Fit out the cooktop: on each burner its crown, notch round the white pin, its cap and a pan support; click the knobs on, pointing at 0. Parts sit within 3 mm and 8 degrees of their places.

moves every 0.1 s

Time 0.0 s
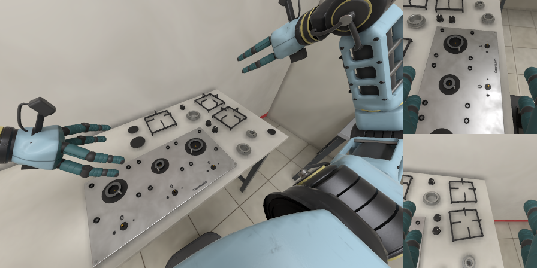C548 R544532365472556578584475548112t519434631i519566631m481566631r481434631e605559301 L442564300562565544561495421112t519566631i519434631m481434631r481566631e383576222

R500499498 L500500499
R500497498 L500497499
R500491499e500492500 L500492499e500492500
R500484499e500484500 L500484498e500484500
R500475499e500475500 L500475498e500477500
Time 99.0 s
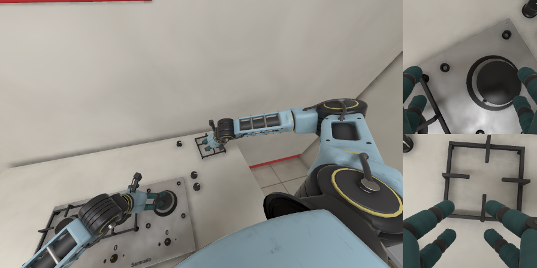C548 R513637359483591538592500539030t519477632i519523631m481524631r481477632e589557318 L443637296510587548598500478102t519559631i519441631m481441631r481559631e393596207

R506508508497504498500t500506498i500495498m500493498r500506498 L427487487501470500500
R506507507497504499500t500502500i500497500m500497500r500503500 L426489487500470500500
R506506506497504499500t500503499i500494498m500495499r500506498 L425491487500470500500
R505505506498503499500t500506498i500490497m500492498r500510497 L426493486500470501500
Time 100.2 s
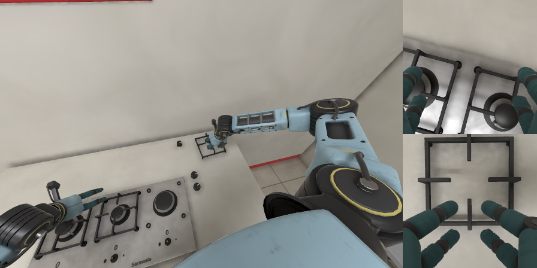C548 R517642364489594532595500532024t519480631i519520631m481520631r481480631e587558320 L391632287476587544588500548102t519559631i519441631m481441631r481559631e384578189

hold
R499509499
R499518499
R499526499
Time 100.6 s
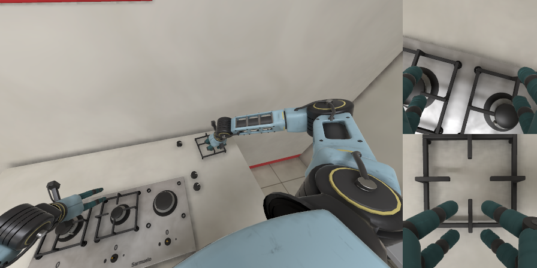C548 R516646365489594532595500532024t519480631i519520631m481520631r481480631e586559320 L391632288476587544588500548102t519559631i519441631m481441631r481559631e384578190

R500527499
R501524499
R501518498
R501511498
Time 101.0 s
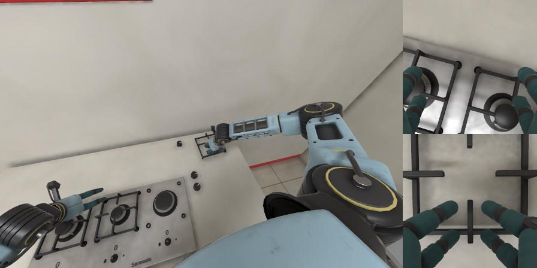C548 R517654364489594532595500532024t519480631i519520631m481520631r481480631e583562321 L391632287476587544588500548102t519559631i519441631m481441631r481559631e384578189

hold
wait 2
Rr500500501
Rt500504500i500496500m500496500r500504500
R502500500
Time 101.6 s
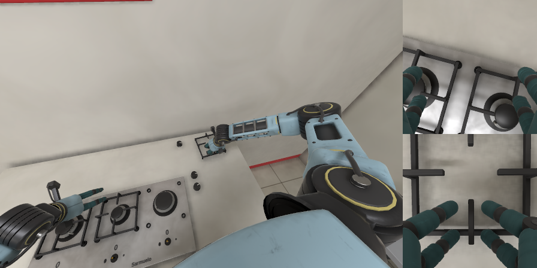C547 R516654365489594533595500532023t519481631i519519631m481520631r481481631e583563322 L391632288476587544588500548102t519559631i519441631m481441631r481559631e384578190

Rt500504500i500495500r500504500
Rt500504500i500495500m500496500r500504500
Rt500504500i500496500m500496500r500504500
Rt500504500i500496500r500504500
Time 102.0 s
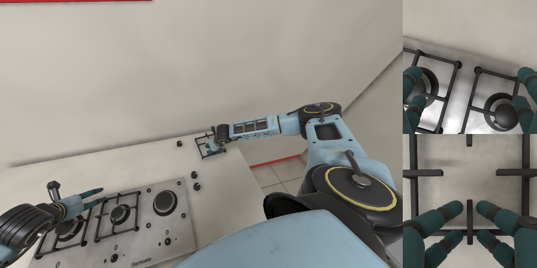C548 R517654365489594532595500532012t519486631i519514631m481515631r481485631e583563322 L391632288476587544588500548102t519559631i519441631m481441631r481559631e384578190

Rt500504500i500496500m500496500r500499500
Rt500504500i500496500
Rt500504500i500495500m500496500
R500500499t500499500i500495500
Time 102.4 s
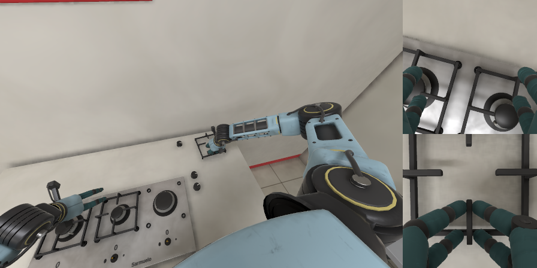C548 R517654365489594532595500532004t519490631i519510631m481511631r481485631e583563322 L391632288476587544588500548102t519559631i519441631m481441631r481559631e384578190

Ri500501500m500496501
Ri500501500m500496501
R500499499m500496500
R500492499t500506498i500490496m500492496r500508498
R499483498500499500500t500517492i500474486m500476486r500524489
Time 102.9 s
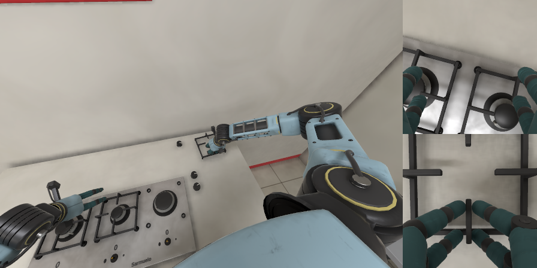C548 R517654365489594532595500532004t519489631i519509631m481508631r481485630e583562322 L391632288476587544588500548102t519559631i519441631m481441631r481559631e384578190

R495470493500496500500t500525485i500464474m500466474r500535478
R490463484500491500500t500526483i500464471m500466473r500534476
R480466468500480500500i500465472m500466472r500536474e508486497
R469474453500469500500i500467472r500535474 Le502504500
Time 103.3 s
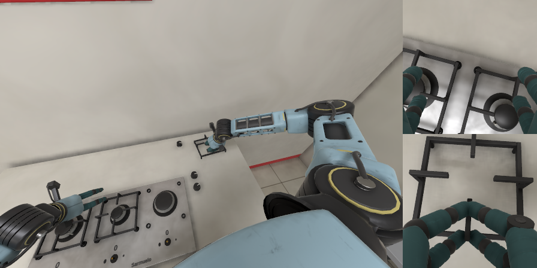C548 R515645361487594532593500538000t519495628i519503629m481505629r481489629e587559320 L391632287476587544588500548102t519559631i519441631m481441631r481559631e384578189

R461483442500461500500t499521486
R459488439500459500500m500466472
R470493455500470500500
R484496475t500522486
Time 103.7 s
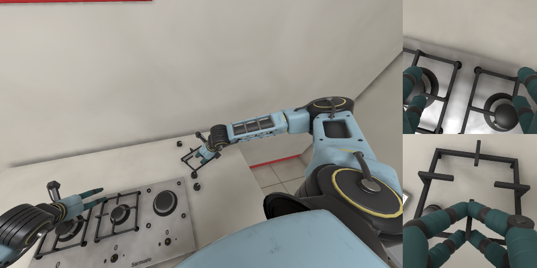C548 R501639341475594523566499575000t518494628i519503629m481505629r481489629e585558321 L391632288476587544588500548102t519559631i519441631m481441631r481559631e385579189

hold
Rt500521487i500468473r500534475
Rt500515491i500475481m500473481r500528483
Rt500509495i500483488m500480488r500520489
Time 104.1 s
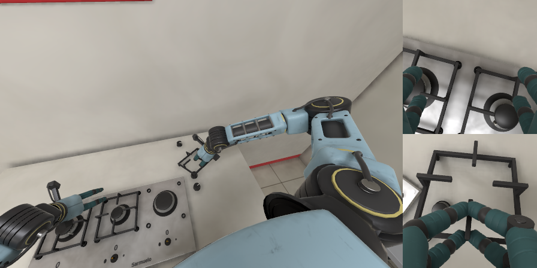C548 R499639339474594522562500578000t519493628i519503628m481505629r481489629e585558321 L391632287476587544588500548102t519559631i519441631m481441631r481559631e385579189

Rt500503498i500492494m500489494r500511495
Rt500497501i500501500m500498499r500502499
Rt500495502i500504501m500500499r500499500
Rm500499499
Rt500501499i500497498m500493497r500506498
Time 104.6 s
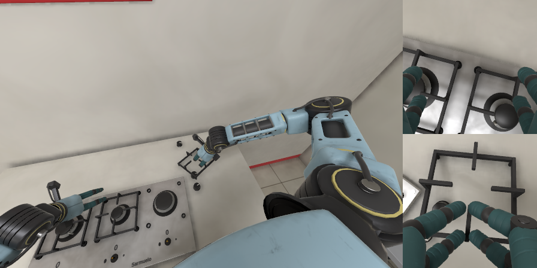C548 R499639340473594522562500578002t519488630i519507629m481506629r481487630e585558321 L391632288476587544588500548102t519559631i519441631m481441631r481559631e385579189

Rt500514492i500480487m500478487r500523488
Rt500524485i500468474m500468475r500534477
Rt500495503i500507504m500504503r500498503
Rm500504504r500498503
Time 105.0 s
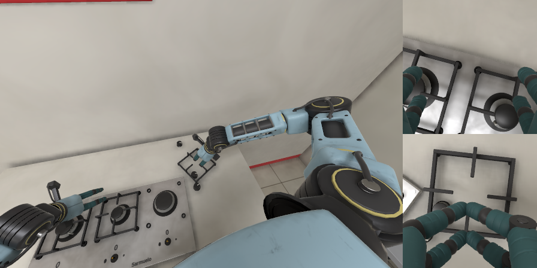C548 R499639340474594522562500578000t519490629i519504628m481503629r481490630e585558321 L391632288476587544588500548102t519559631i519441631m481441631r481559631e385579189

Rt500494503
Rt500499501i500503502r500502500
Rt500502500i500499501r500504500
Ri500498500m500499500r500504500
R501500499t500497500i500504500m500506500r500496500
R503503496499503499500t500490500i500514500m500515499r500488500
